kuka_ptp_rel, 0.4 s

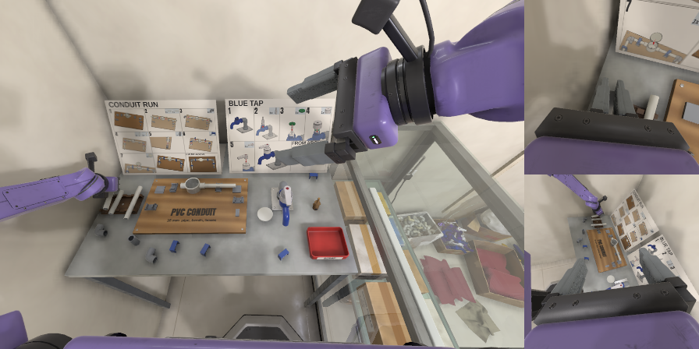R joints 143 61 83 128 111 59 -32, 370 -37 495, 37 73 -58, 91 -17 37, 94. L joints 117 66 23 84 48 29 49, 580 577 51, 56 31 -77, 20 -95 -23, 14. Torso joints 828. Base. Camera 126 2 677, 64 2 -77, 2 -100 0

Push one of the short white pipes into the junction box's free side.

R: PTP_REL {A1 0.09, A2 0.03, A3 0.05, A4 0.09, A5 0.00, A6 0.02, A7 0.10}
L: PTP_REL {A1 -4.01, A2 -9.26, A3 5.09, A4 -0.14, A5 -0.05, A6 19.99, A7 18.43}
L: GRIP(7.2)
